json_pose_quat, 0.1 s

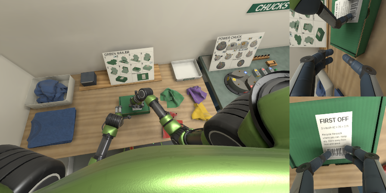R 423 -21 889, 1 0 -100, -9 -100 0, 33, tips 0 -25 145, 12 25 146, -12 25 146. L 398 110 947, 77 -6 -64, -64 5 -77, 22, tips 0 20 146, 12 -19 147, -12 -19 146. Base. Camera 90 -13 1785, 41 -9 -91, -21 -98 0
{"right": {"position": [0.423, -0.021, 0.889], "rotation": [0.002, 0.999, -0.043, 0.004], "gripper": 0.033, "thumb": [0.000, -0.025, 0.145], "index": [0.012, 0.025, 0.146], "middle": [-0.012, 0.025, 0.146]}, "left": {"position": [0.398, 0.110, 0.947], "rotation": [0.288, -0.614, 0.666, -0.311], "gripper": 0.022, "thumb": [0.000, 0.020, 0.146], "index": [0.012, -0.019, 0.147], "middle": [-0.012, -0.019, 0.146]}, "base": [0.000, 0.000, 0.000]}

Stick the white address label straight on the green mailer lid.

{"right": {"position": [0.420, -0.022, 0.883], "rotation": [0.005, 0.999, -0.042, 0.000], "gripper": 0.035, "thumb": [0.000, -0.026, 0.145], "index": [0.012, 0.025, 0.147], "middle": [-0.012, 0.026, 0.146]}, "left": {"position": [0.398, 0.110, 0.946], "gripper": 0.023, "thumb": [0.000, 0.021, 0.145]}}
